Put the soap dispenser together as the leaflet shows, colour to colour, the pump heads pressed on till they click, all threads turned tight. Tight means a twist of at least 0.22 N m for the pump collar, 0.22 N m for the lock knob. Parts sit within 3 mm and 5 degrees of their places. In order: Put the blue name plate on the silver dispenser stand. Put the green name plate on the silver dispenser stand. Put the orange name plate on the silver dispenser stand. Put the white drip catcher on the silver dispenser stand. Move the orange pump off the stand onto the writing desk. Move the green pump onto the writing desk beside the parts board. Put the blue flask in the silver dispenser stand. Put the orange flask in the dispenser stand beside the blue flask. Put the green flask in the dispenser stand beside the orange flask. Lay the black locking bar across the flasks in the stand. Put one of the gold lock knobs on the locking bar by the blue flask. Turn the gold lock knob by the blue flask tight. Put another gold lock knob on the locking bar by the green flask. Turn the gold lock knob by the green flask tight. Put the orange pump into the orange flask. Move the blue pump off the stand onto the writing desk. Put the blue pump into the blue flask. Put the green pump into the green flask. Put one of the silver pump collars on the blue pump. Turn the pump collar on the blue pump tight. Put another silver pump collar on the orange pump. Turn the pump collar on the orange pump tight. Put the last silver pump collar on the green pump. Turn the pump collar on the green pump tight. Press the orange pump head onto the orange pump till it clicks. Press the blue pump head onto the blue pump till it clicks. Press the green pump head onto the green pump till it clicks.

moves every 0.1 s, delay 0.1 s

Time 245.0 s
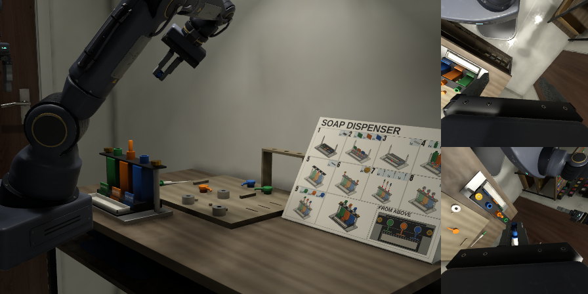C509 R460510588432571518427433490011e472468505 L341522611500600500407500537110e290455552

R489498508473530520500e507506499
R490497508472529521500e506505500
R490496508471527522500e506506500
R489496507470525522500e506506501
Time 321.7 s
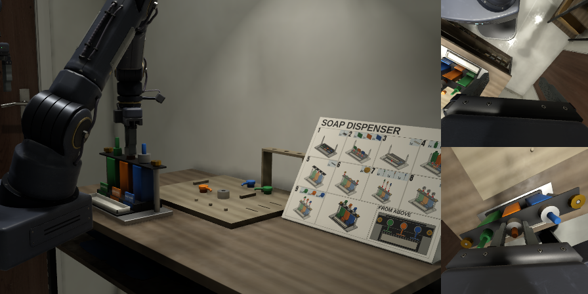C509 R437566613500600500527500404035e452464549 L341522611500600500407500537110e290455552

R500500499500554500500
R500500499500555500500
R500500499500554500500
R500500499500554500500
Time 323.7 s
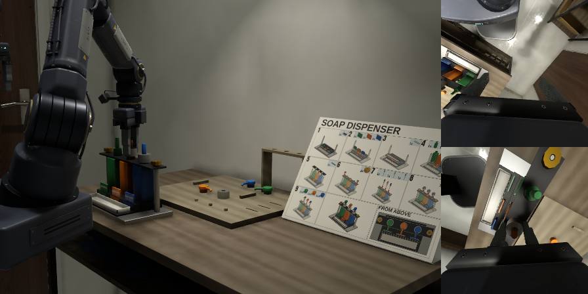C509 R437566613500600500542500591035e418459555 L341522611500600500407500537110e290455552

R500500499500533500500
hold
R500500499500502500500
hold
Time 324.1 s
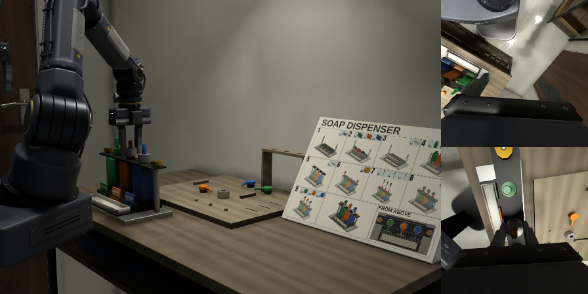C509 R437566613500600500579500562035e413460556 L341522611500600500407500537110e290455552

hold
hold
hold
R500500499500500500510
R500500499500500500509
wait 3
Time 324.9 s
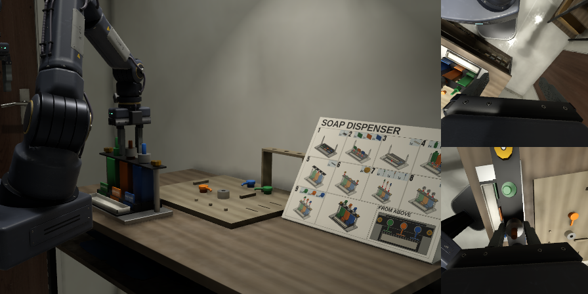C509 R437566613500600500579500562044e413460556 L341522611500600500407500537110e290455552

hold
R501499499500488500500
R501499499500467500500
R501499499501451500500
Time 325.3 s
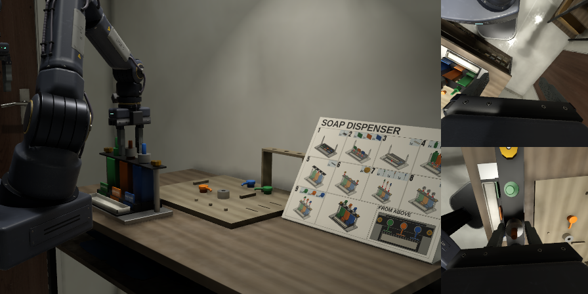C509 R437566613500600499571500570044e413460556 L341522611500600500407500537110e290455552

R500499499501445500500
R500499499500444500500
R500499499500444500500
R500499499500444500500
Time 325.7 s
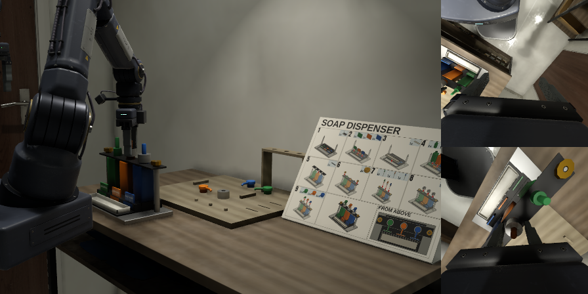C509 R437566613500600500500500600044e422458554 L341522611500600500407500537110e290455552

R500500499500445500500
R500500499500444500500
R500499499500444500500
R500499499500444500500
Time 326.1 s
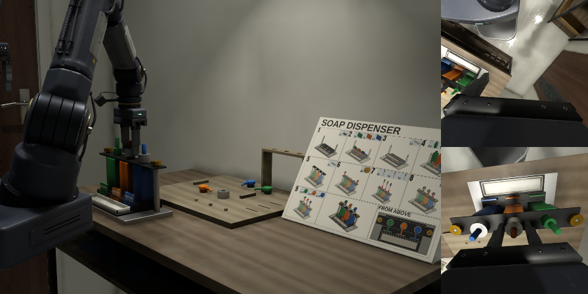C509 R437566613500600500430500571044e431458552 L341522611500600500407500537110e290455552

R500499499500443500500
R500500499500443500500
R500500499500443500500
R500499499500444500500
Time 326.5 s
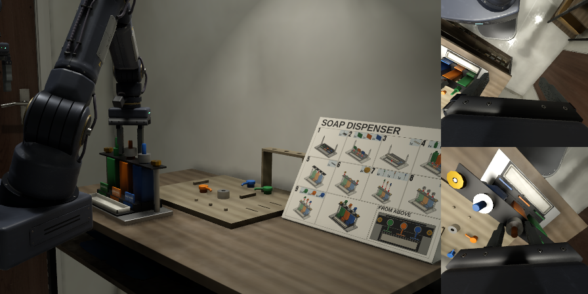C509 R437566613500600500400500498044e438459551 L341522611500600500407500537110e290455552

R500499499500444500500
R500499499500444500500
R500500499500444500500
R500500499500444500500
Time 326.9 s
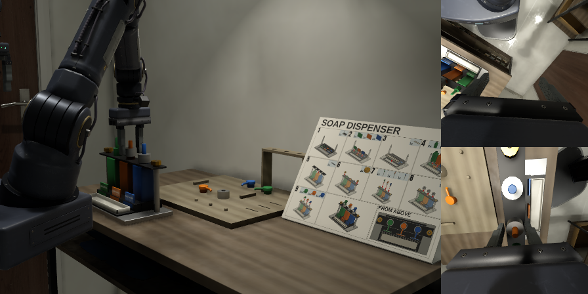C509 R437566613500600500432500427044e445461550 L341522611500600500407500537110e290455552

R500500499500445500500
R500499499500443500500
R500499499500444500500
R500499499500456500500
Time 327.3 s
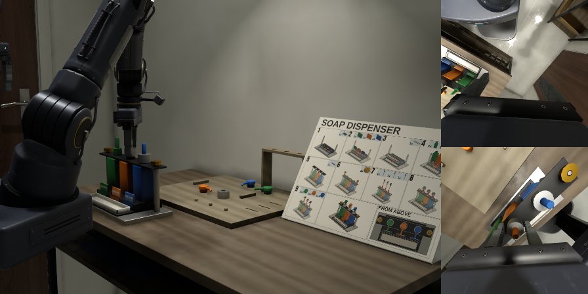C509 R437566613500600500504500400044e451463550 L341522611500600500407500537110e290455552

R500500499500477500500
hold
R500499499500499500500
R500499499500500500487
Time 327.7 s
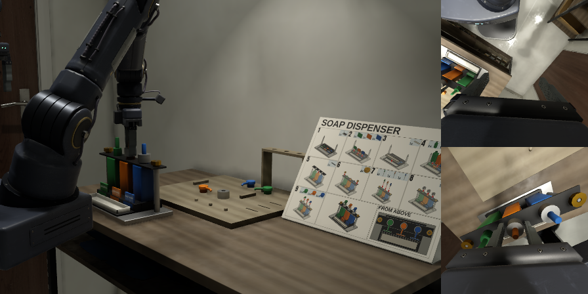C509 R437566613500600500534500406044e454465549 L341522611500600500407500537110e290455552

hold
hold
hold
hold
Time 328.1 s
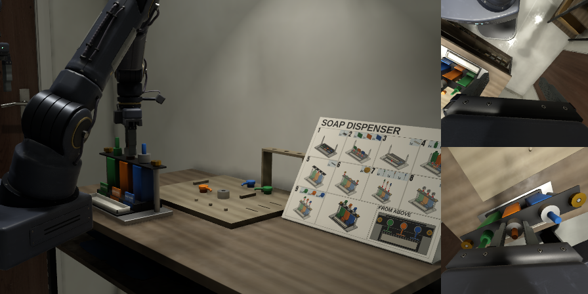C509 R437566613500600500534500406035e454465549 L341522611500600500407500537110e290455552

hold
R499500499500512500494
R499500499500533500500e488495501
R499500499500548500500
R499500499500554500500
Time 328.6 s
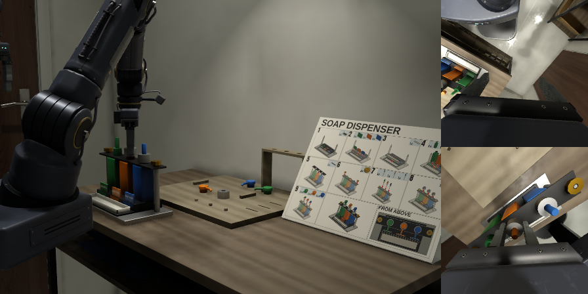C509 R437566613500600500505500400035e452464550 L341522611500600500407500537110e290455552

R499500499500554500500
R499500500500554500500
R500500500500555500500
R500500500500556500500
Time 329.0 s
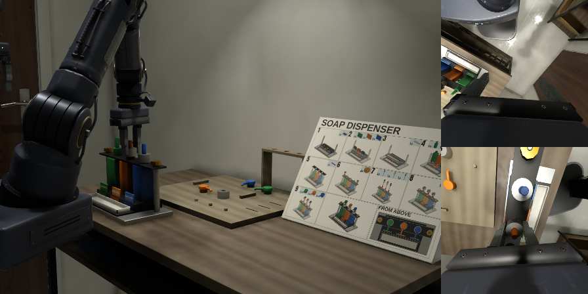C509 R437566613500600500434500425035e446462550 L341522611500600500407500537110e290455552

R500500500500556500500
R500500500500555500500
R500500500501555500500
R500500500501556500500
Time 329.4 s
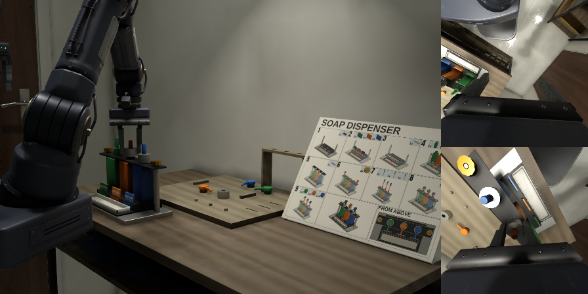C509 R437566613500600500400500494035e440460551 L341522611500600500407500537110e290455552

R500500501500555500500
R500500501500555500500
R500500500501555500500
R501500500501555500500
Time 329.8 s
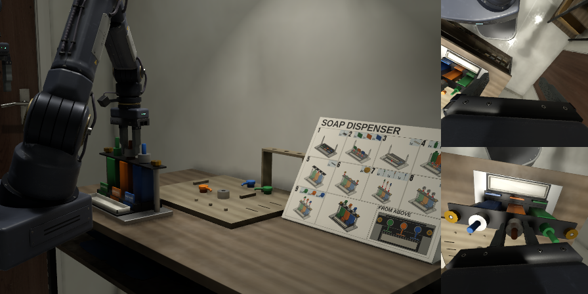C509 R437566613500600499425501566035e433459552 L341522611500600500407500537110e290455552

R501500500501556500500
R501500500501555500500
R501500500501554500500
R501500500501555499500e475501505
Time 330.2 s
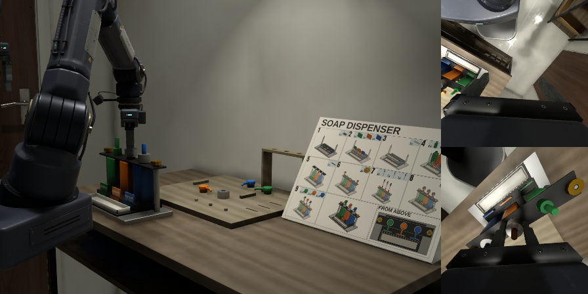C509 R437567613500600499494501600035e426459553 L341522611500600500407500537110e290455552

R501500500500555499500
R501500499501555499500
R501500499501555499500
R501500499501556499500
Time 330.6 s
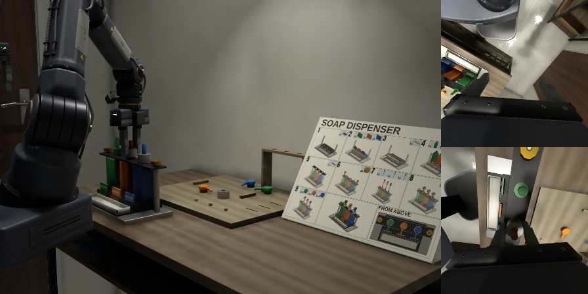C509 R437567613500600500567501575035e416459556 L341522611500600500407500537110e290455552

R501500499500555500500
R500500499500556500500
R500500499500544499500
R500500499500522499500
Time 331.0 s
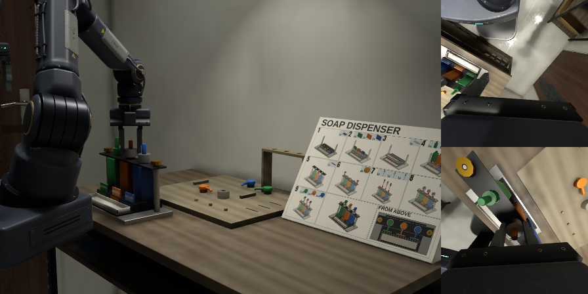C509 R437567613499600500600501507035e407462558 L341522611500600500407500537110e290455552

hold
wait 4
R501500499
hold
hold
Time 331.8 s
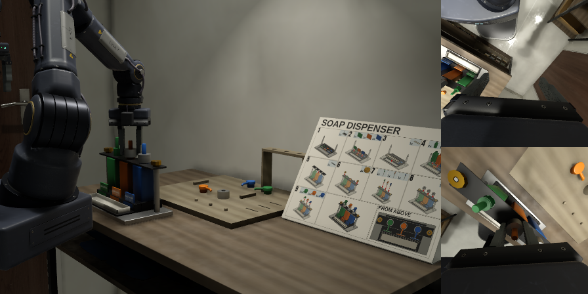C509 R437567613500600500600500496035e404463559 L341522611500600500407500537110e290455552

R501500499500501500510
R501500499500501500508
hold
hold
hold
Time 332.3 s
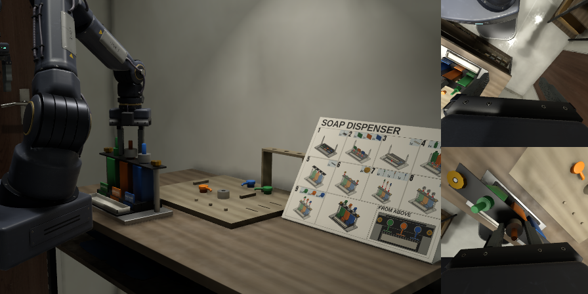C509 R438567613500600500600500495045e404463559 L341522611500600500407500537110e290455552

hold
R500499498501488500500
R500500498501467500500
R500500499500452500500
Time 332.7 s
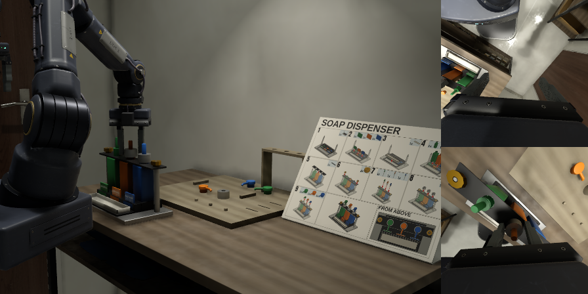C509 R438567613500600500600500500043e405463559 L341522611500600500407500537110e290455552

R500499499500447500500
R500499500500445500500
R500499499500445500500
R500499499500446500500
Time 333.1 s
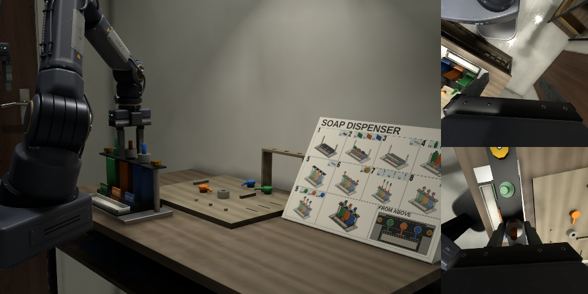C509 R437567613500600500575500566043e414460556 L341522611500600500407500537110e290455552

R500499499500446500500
R501500499500446500500
R501499499500447501500
R500499499500447501500
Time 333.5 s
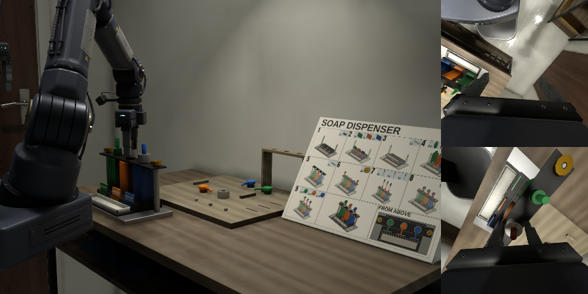C509 R437567613501600500507500600043e423459554 L341522611500600500407500537110e290455552

R500499499500445500500
R500500499500445500500
R500500499500446500500
R500499499500447500500
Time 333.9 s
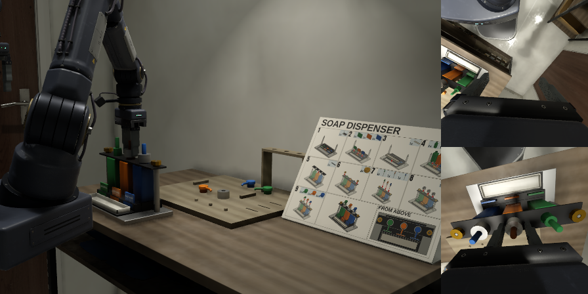C509 R437567613500600500435500576043e431459553 L341522611500600500407500537110e290455552

R500499498500446500500
R500499498500445500500
R500500499500445501500
R500500499500446501500
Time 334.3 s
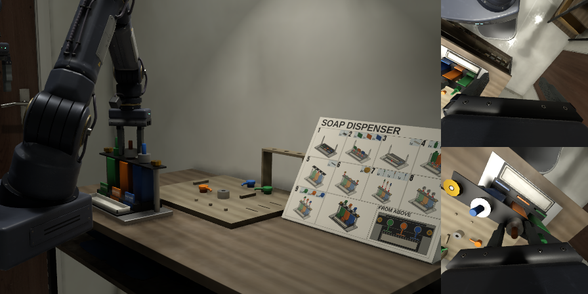C509 R438567613500600500400500509043e438460551 L341522611500600500407500537110e290455552

R500499499500447500500
R500499499500446500500
R500499499500446500500
R500500499500446500500
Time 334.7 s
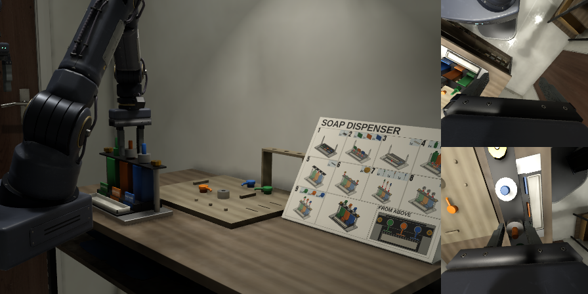C509 R437567613500600500422500437043e445462550 L341522611500600500407500537110e290455552

R500500499500445500500
R500500499500445500500
R500499499501445500500
R499499499500458500500
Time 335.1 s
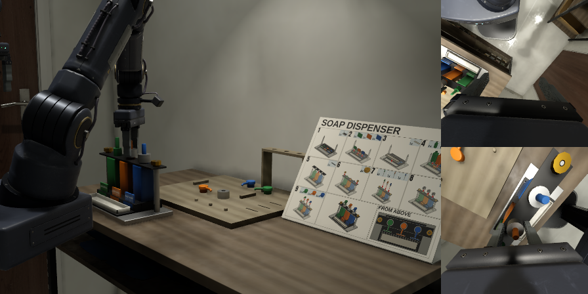C509 R438567613500600500488500401043e451464550 L341522611500600500407500537110e290455552

R500499499500479500500
hold
hold
R499499499500500500487
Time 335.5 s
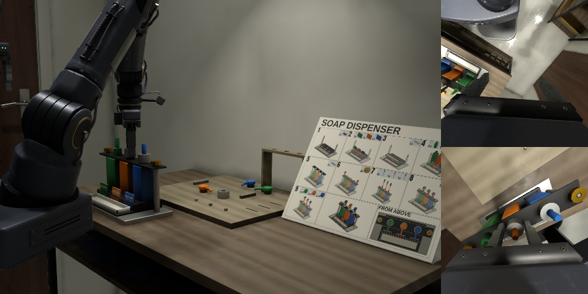C509 R438567613500600500527500404043e453465550 L341522611500600500407500537110e290455552

hold
hold
R500500499
hold
hold
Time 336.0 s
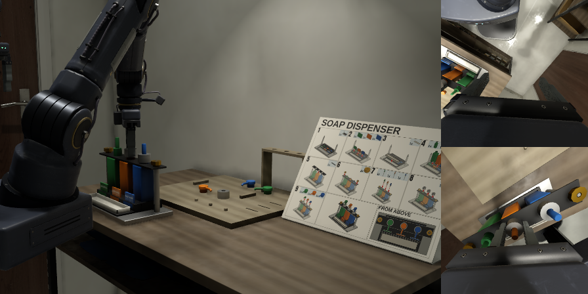C509 R437567613500600500527500404035e453465550 L341522611500600500407500537110e290455552

R500500499500512500500
R500500499500533500495
R500500499500549500500e485494502
R500500499500555500500
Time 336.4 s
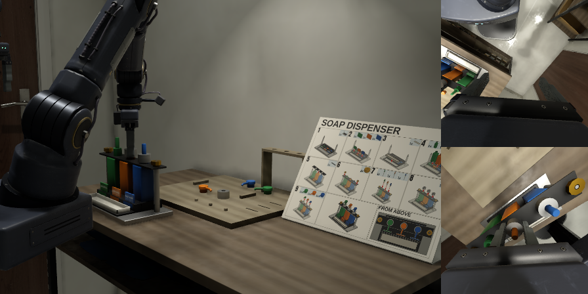C509 R437567613500600500506500400035e452464550 L341522611500600500407500537110e290455552

R500500499500557500500
R500500500500556500500
R500500500500555500500
R500500500500556500500
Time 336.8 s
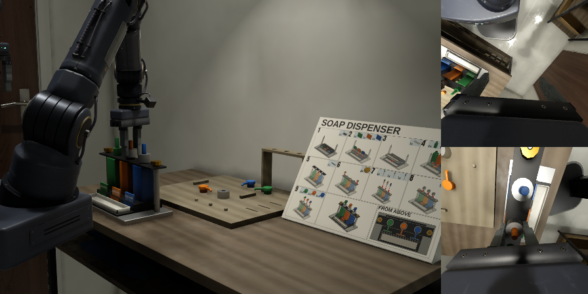C509 R437567613500600499434499425035e446462550 L341522611500600500407500537110e290455552

R500500500501556499500
R500500500501556499500
R500500500501555500500
R501500500500556500500
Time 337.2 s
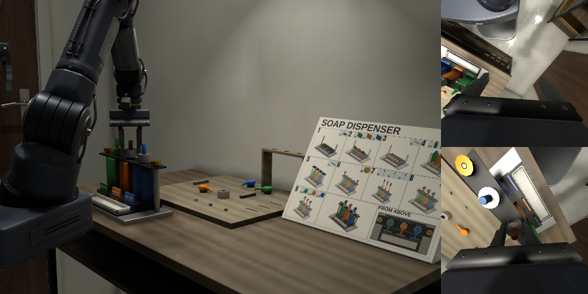C509 R437567613500600500400500495035e439460551 L341522611500600500407500537110e290455552

R501500500500556500500
R500500500500556499500
R501500500500557499500
R501500500501556500500
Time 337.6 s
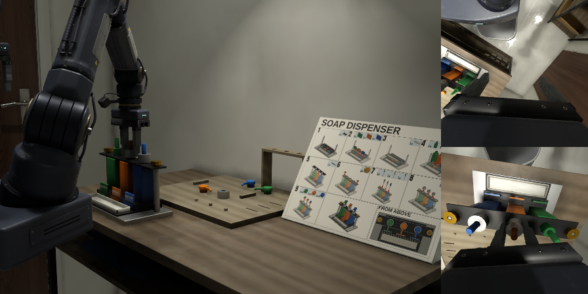C509 R437567613500600499426500568035e433459553 L341522611500600500407500537110e290455552

R501500499501556500500
R501500499500556499500e475500505
R501500499500556499500
R501500499500556499500
